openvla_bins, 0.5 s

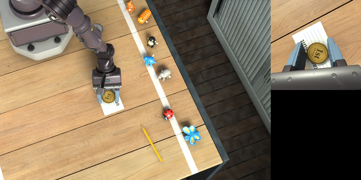R -93 25 1331, 3 82 57, -100 7 -4, 47. Camera 1967, 1 -40 -92

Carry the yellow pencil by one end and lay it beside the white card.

130 127 122 128 128 126 166
